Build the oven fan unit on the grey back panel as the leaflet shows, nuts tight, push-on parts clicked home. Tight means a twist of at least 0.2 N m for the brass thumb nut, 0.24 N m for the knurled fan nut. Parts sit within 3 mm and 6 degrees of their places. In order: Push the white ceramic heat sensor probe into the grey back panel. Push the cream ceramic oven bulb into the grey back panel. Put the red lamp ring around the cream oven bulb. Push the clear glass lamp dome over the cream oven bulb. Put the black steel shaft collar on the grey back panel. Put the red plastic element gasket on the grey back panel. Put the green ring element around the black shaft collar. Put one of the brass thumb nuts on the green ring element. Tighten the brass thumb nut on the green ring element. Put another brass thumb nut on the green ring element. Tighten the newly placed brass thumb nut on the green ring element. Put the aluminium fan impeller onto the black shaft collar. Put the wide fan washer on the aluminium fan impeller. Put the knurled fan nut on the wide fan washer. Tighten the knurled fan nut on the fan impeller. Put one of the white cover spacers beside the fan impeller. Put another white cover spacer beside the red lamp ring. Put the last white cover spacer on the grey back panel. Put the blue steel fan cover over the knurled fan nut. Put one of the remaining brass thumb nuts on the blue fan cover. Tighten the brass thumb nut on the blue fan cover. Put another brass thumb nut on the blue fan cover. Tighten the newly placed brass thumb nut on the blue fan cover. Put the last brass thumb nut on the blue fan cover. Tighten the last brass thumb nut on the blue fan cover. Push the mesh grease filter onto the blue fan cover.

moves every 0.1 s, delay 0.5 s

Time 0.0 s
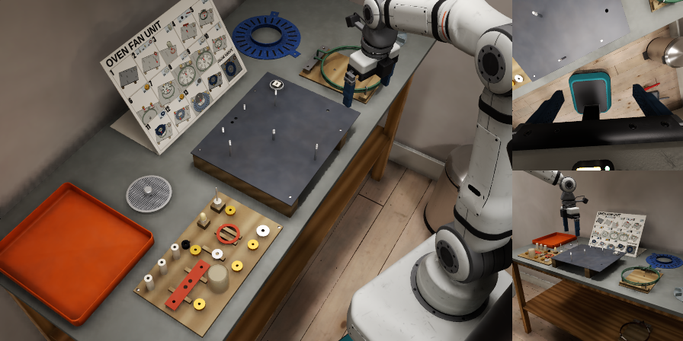C552 R567722479500600500581500558110e597626399

hold
B500500497
B500500490
B500500478
R501500500 B500500464
B500500449
R501500501 B500499436
B500499423
R501500500 B500498411
R501500500 B500498400
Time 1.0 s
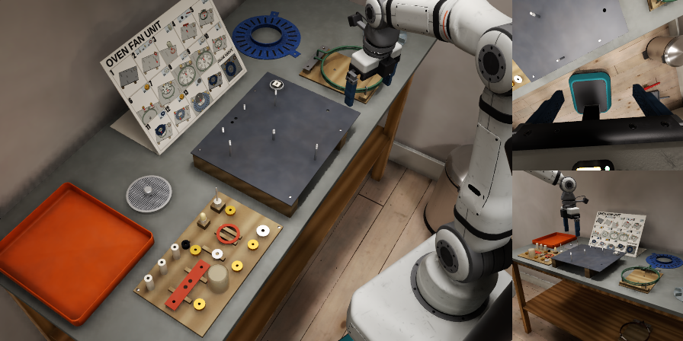C552 R570722481500600500583500556110e597626400

B500497392
R501500500500501500500 B500496384
B501494380
B501494378
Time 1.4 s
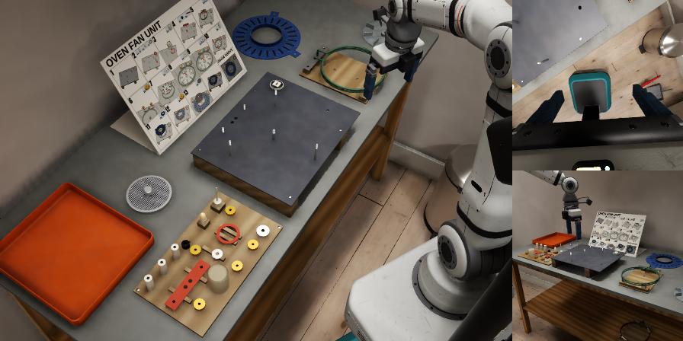C552 R586722485500600500590500544110e602626401

B499494375
B500491380
R501500501 B501488388
B499490392
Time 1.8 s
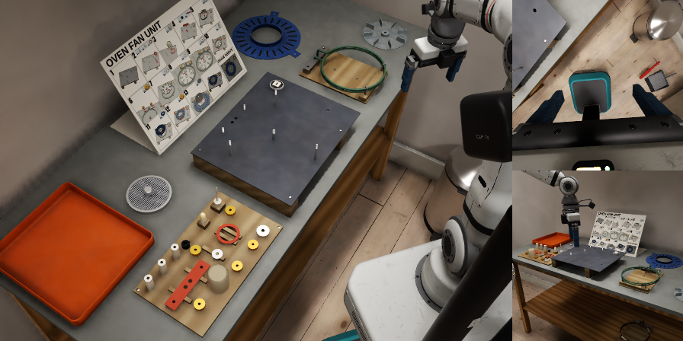C552 R612722488500600500597500523110e609626403

B499489395
B502484413
R505504505 B499486430
B497487438
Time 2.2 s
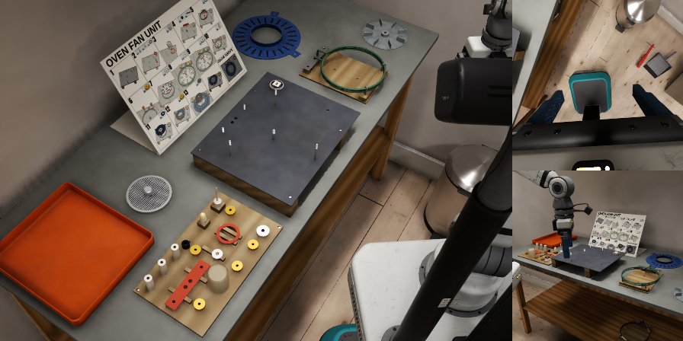C552 R642723485500600500600500499110e618626403

R495496497 B498483451
B497483464
R499501501500499500500 B496484474
B498483485
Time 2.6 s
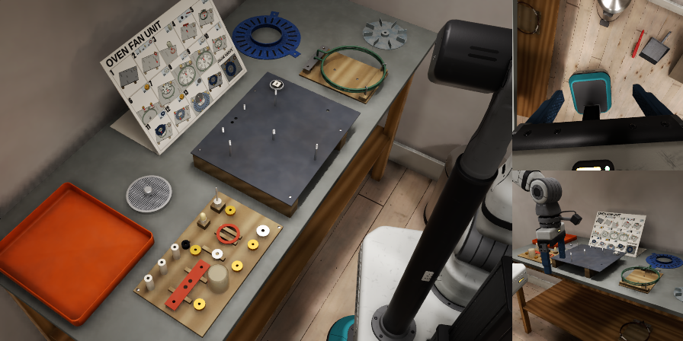C552 R667723477499600499597501477110e625626402

B503482495
R501501502 B511483505
B520483519
B528484534
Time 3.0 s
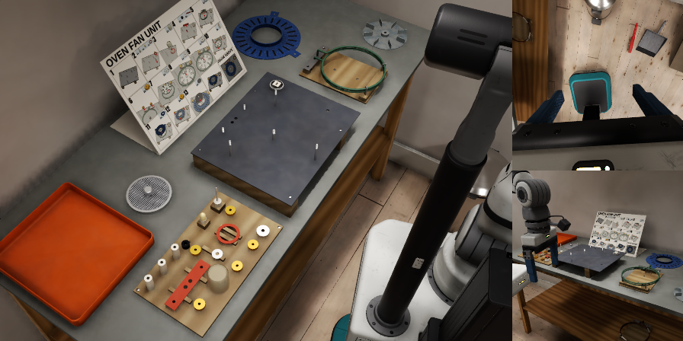C552 R674722472500600500595500469110e628626401

R500501502 B534485545
R499500501 B540487556
B544489564
R499500501 B548491570
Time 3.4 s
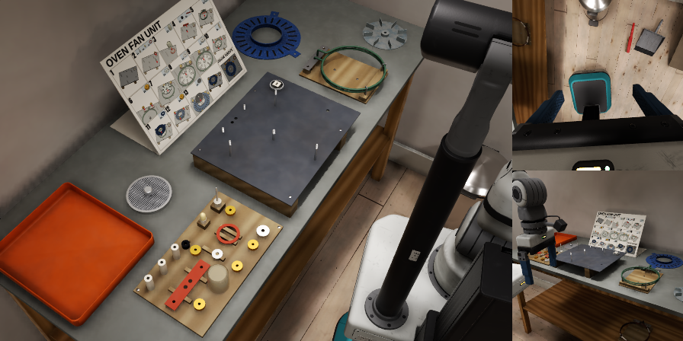C552 R680722475500600500594500467110e631626405

B549493572
B550495573
B548496573
B545498573
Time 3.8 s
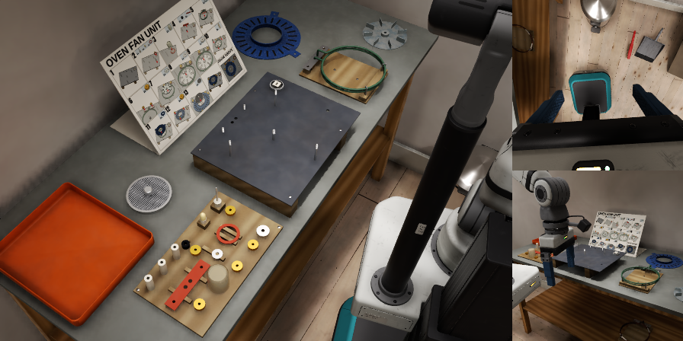C552 R680722497500600500596500471110e635626421

B540500569
B535502561
B528502551
B521503540
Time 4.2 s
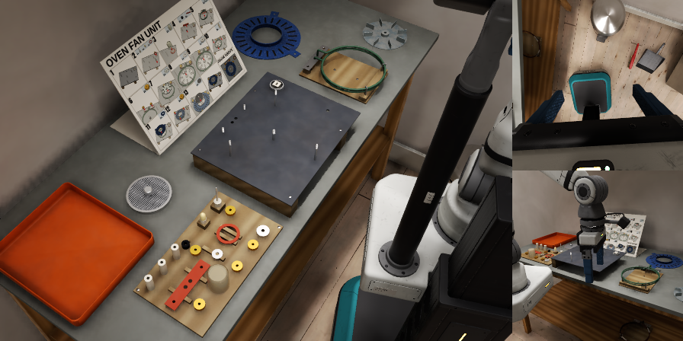C552 R677722518500600500598500478110e638626442

B513504528
R500500499 B506505520
B503506521
B503506530
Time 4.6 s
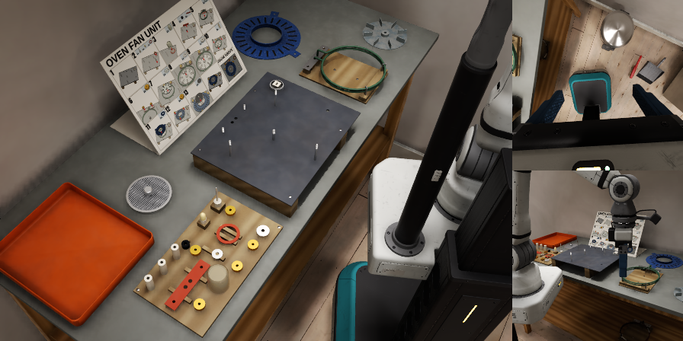C552 R669722538500600500599500489110e638626458

B505507544
B507507559
B510508575
R498500501 B511508584
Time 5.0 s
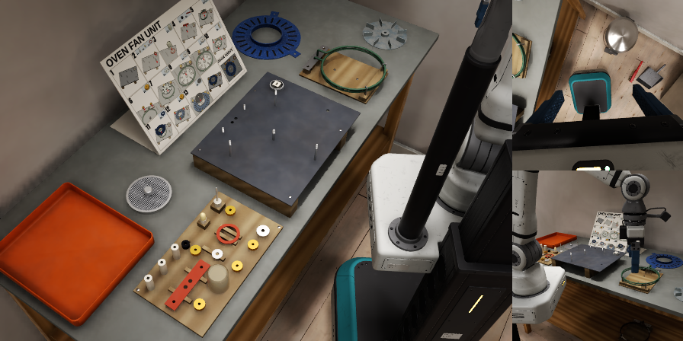C552 R664722543500600500600500494110e637626462

B511508593
B514510598
R498500500 B515513596
B513510594
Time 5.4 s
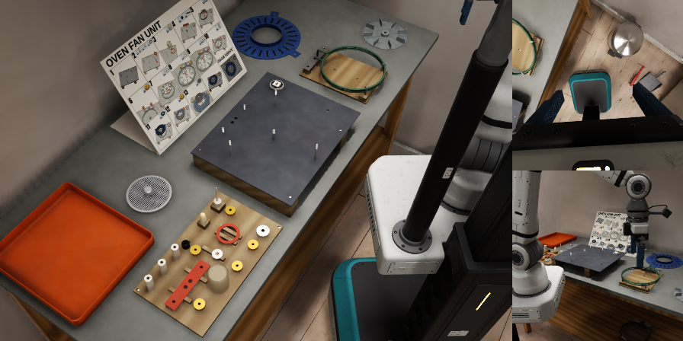C552 R648722550500600500600500507110e632626465

B512512587
B514517568
R493503503 B509514554
R505500500 B505513545
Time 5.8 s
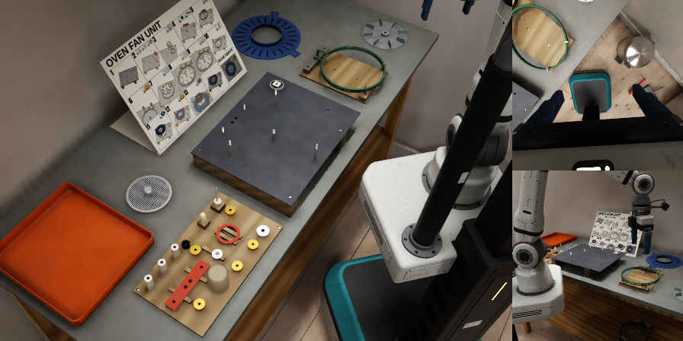C552 R622722556500600500596500527110e624626470

B504517529
R496501501 B501517515
R502500501
R505498499
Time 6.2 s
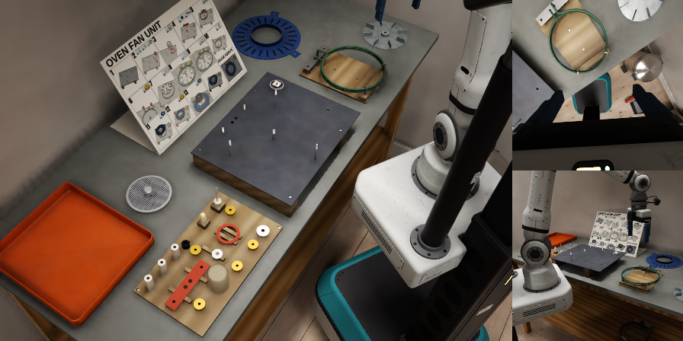C552 R594722557500600500588500548110e615626474

hold
hold
hold
R500500500
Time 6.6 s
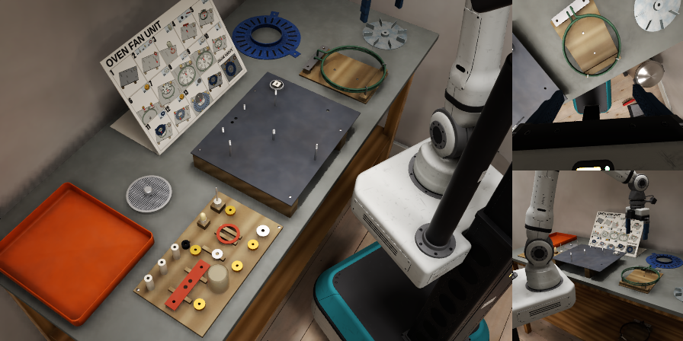C552 R590722557500600500586500551110e612626475

hold
hold
hold
R493495492 B500500500
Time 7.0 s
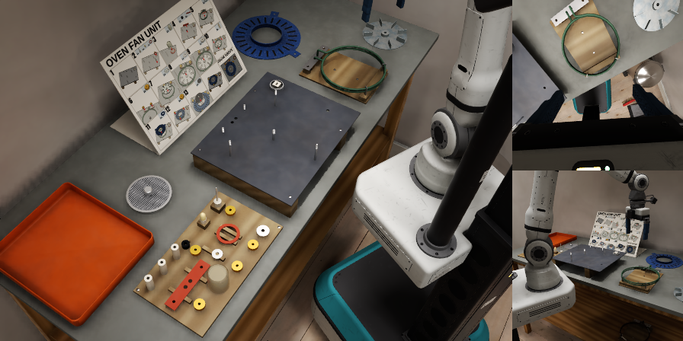C552 R590722557500600500586500551110e612626475

R485491484500500500460
R472493472500500500460
R465499462500500500460
R461505455500500500460
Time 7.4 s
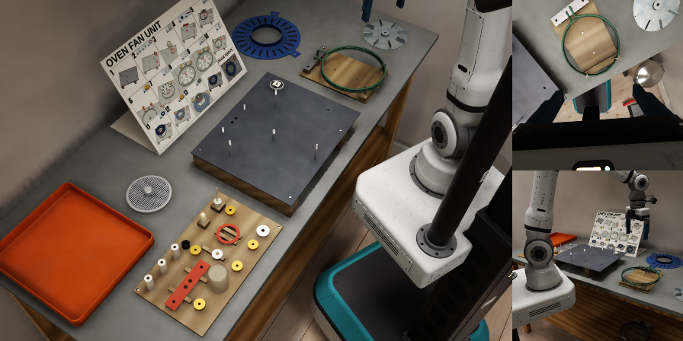C552 R590722558500600500586500551110e612626475

R459509456500500500460
R459512456499500500460
R459514456499500501461
R459516456
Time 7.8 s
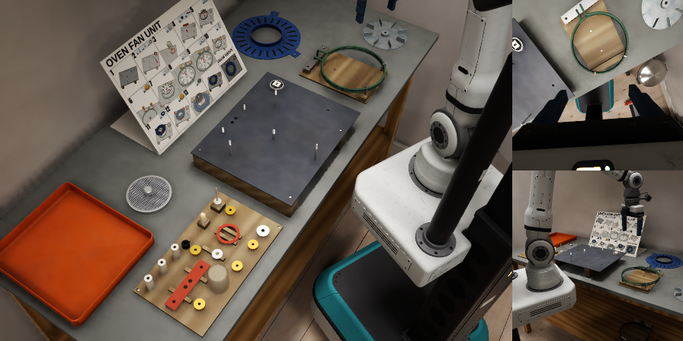C552 R580720548500600501586500551089e612625469

R459516457
R459516457
R459517457
R459518456
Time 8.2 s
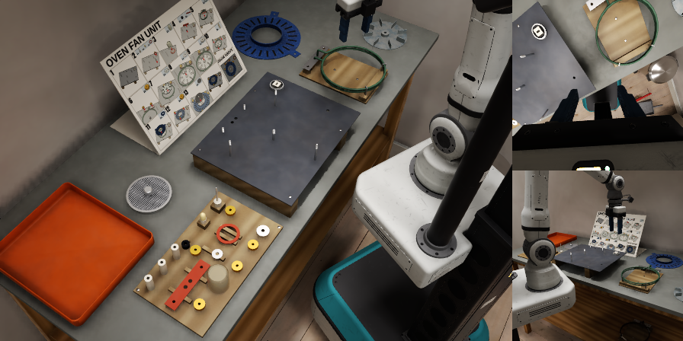C552 R563725531501600500586499551053e611624463

R459518456
R459518457
R459518458
R459519457
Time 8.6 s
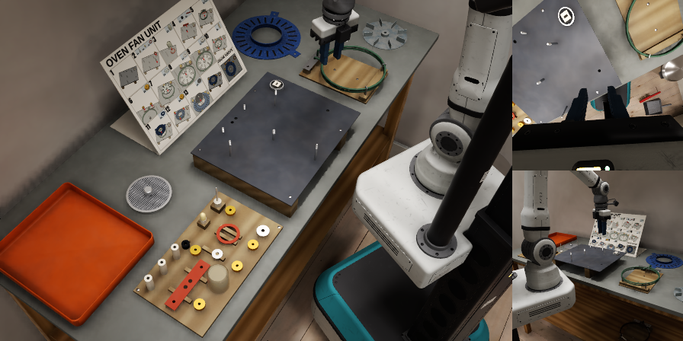C552 R547731514500600500586499551032e607624462

R459519457
R459519457
R459519458
R459520457
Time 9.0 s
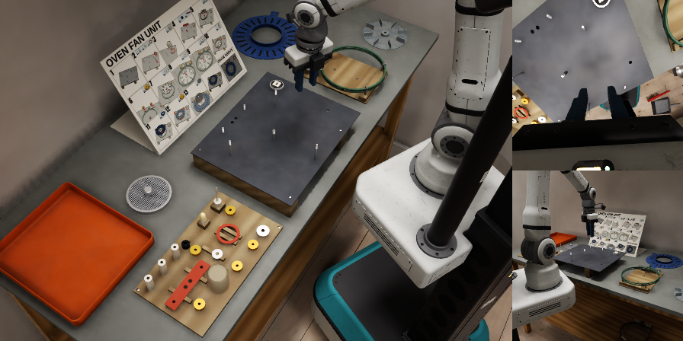C552 R530738497500600500586499551032e598626462

R459520457
R459520457
R459519457
R459519457
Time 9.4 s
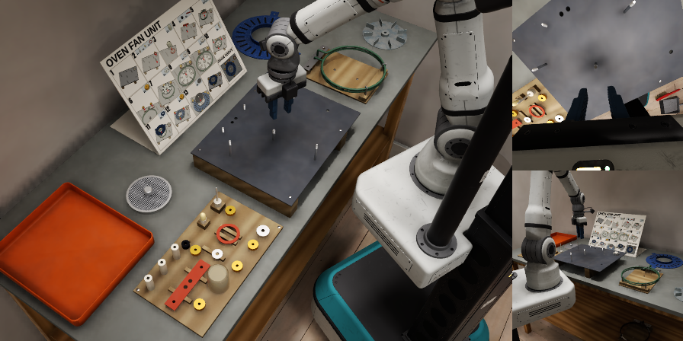C552 R512747478500600500586500551032e585630461

R459519458
R462518461
R466515465
R474511473
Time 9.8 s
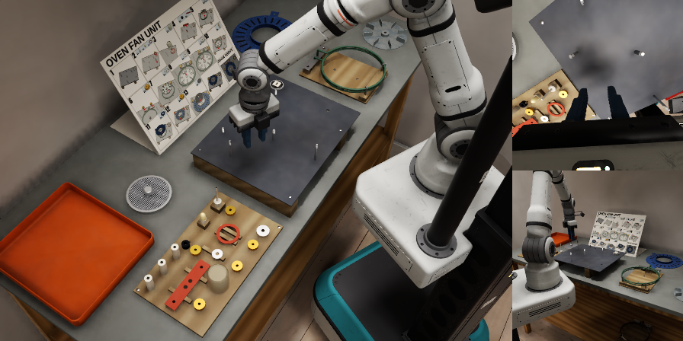C552 R497753463500600500586500551032e570636457

R482507482
R491503491
R497501497
hold
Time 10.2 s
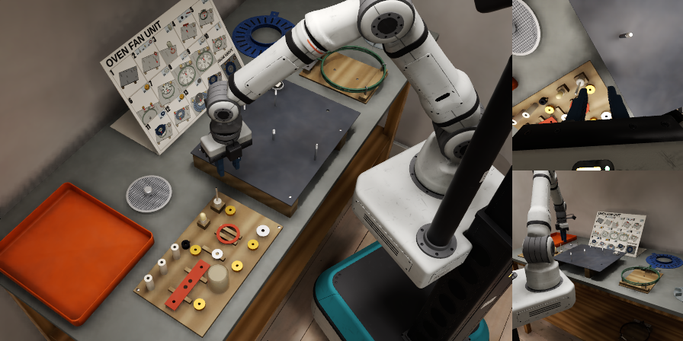C552 R482760448500600500586500551032e556645450

hold
R500507500
R500516500
R501527500
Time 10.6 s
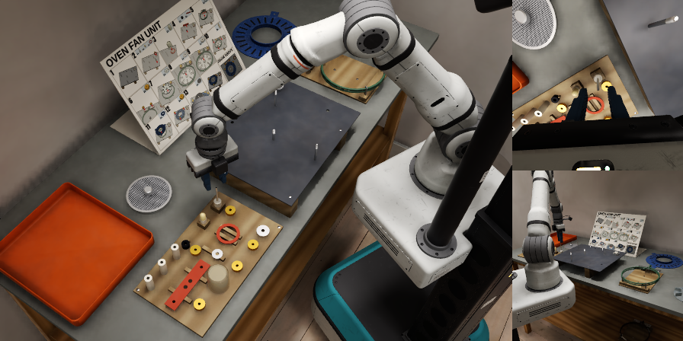C552 R477762443500600500586500551032e552648448

R501532500
R501533500
R501532499
R501525499
R501518500
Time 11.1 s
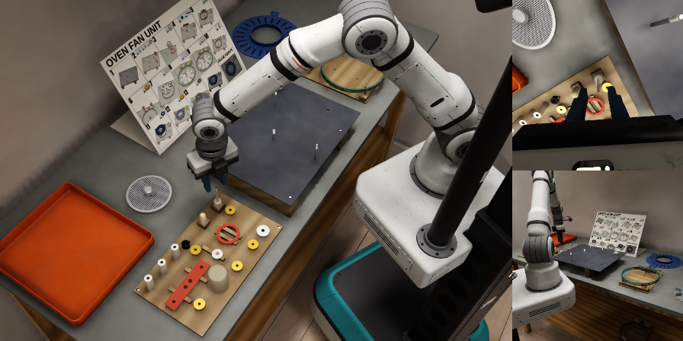C552 R477766443500600500586500551032e550650448

R500509500
hold
hold
R500499500500500500468
